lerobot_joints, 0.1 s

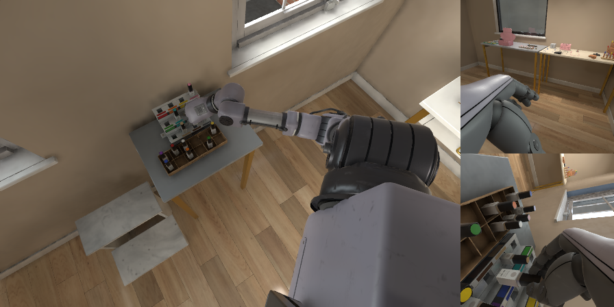R joints -12 38 105 43 -37 -61, 485 -451 928, 53 -38 -76, 59 81 0, 9, tips 14 35 124, 22 60 125, 5 59 125, -12 41 58, -27 38 53. L joints 4 5 105 -40 -75 103, 515 412 1033, 63 9 -77, 4 -100 -9, 96, tips 15 12 123, 26 -105 124, 5 -106 125, -16 -106 122, -40 -102 103. Torso joints 645. Base. Camera 181 -55 1655, 14 -37 -92, -94 -35 0
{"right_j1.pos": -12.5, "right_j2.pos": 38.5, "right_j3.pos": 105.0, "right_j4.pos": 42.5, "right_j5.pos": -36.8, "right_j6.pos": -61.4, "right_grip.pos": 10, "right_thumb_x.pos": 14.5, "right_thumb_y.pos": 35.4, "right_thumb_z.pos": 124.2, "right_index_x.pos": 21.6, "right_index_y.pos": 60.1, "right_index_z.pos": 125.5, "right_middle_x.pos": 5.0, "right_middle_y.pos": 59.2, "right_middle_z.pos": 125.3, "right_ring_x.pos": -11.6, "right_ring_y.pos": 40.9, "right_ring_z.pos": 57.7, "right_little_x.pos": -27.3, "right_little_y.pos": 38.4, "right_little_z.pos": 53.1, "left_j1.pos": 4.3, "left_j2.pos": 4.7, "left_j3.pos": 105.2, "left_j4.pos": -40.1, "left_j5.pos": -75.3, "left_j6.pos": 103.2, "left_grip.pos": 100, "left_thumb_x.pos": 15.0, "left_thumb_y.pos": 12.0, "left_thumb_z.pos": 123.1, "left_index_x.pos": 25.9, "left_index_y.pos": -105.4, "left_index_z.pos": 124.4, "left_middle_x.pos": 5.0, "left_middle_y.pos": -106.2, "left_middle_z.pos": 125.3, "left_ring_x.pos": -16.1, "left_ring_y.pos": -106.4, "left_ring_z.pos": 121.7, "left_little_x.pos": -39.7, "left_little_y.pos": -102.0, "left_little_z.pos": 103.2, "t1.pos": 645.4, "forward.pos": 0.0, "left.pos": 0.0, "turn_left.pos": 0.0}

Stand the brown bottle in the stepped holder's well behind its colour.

{"right_j1.pos": -9.6, "right_j2.pos": 37.3, "right_j3.pos": 100.8, "right_j4.pos": 47.2, "right_j5.pos": -37.0, "right_j6.pos": -67.6, "right_grip.pos": 0, "right_thumb_x.pos": 17.8, "right_thumb_y.pos": 56.8, "right_thumb_z.pos": 115.6, "right_index_x.pos": 20.6, "right_index_y.pos": 48.3, "right_index_z.pos": 121.4, "right_middle_x.pos": 5.0, "right_middle_y.pos": 48.2, "right_middle_z.pos": 120.3, "right_ring_x.pos": -11.6, "right_ring_y.pos": 41.9, "right_ring_z.pos": 55.7, "right_little_x.pos": -27.3, "right_little_y.pos": 39.4, "right_little_z.pos": 51.1, "left_j1.pos": 4.3, "left_j2.pos": 4.6, "left_j3.pos": 105.2, "left_j4.pos": -40.1, "left_j5.pos": -75.3, "left_j6.pos": 103.2, "left_grip.pos": 100, "left_thumb_x.pos": 15.0, "left_thumb_y.pos": 11.9, "left_thumb_z.pos": 123.1, "left_index_x.pos": 25.9, "left_index_y.pos": -105.4, "left_index_z.pos": 124.4, "left_middle_x.pos": 5.0, "left_middle_y.pos": -106.2, "left_middle_z.pos": 125.3, "left_ring_x.pos": -16.1, "left_ring_y.pos": -106.4, "left_ring_z.pos": 121.7, "left_little_x.pos": -39.7, "left_little_y.pos": -102.0, "left_little_z.pos": 103.2, "t1.pos": 645.4, "forward.pos": 0.0, "left.pos": 0.1, "turn_left.pos": 0.0}
